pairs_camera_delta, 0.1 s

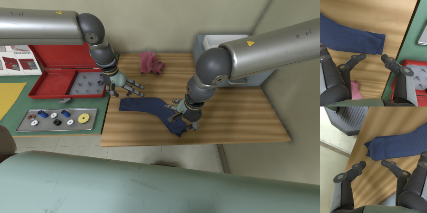R 105 65 541, -3 50 87, -59 -71 39, 36, tips 0 -28 145, 23 103 129, 0 26 146, -23 102 129. L -188 -61 619, 3 53 85, -100 7 0, 36, tips 0 28 145, 23 -103 129, 0 -26 147, -23 -103 129. Base. Camera 585, 0 -53 -85

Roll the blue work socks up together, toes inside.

R: position x=+1 y=-2 z=-6 rotation rx=-0.1 ry=+0.1 rz=-0.1 grip=+1 thumb thumb_x=+0 thumb_y=+0 thumb_z=+0 middle middle_x=+0 middle_y=+0 middle_z=+0 ring ring_x=+0 ring_y=+0 ring_z=+0 | L: position x=-2 y=-3 z=-6 rotation rx=-0.2 ry=-0.1 rz=+0.1 grip=+1 thumb thumb_x=+0 thumb_y=+0 thumb_z=+0 index index_x=+0 index_y=+1 index_z=+0 middle middle_x=+0 middle_y=+0 middle_z=+1 ring ring_x=+0 ring_y=+0 ring_z=+0 | base forward=+0 left=+0 turn_left=+0.0
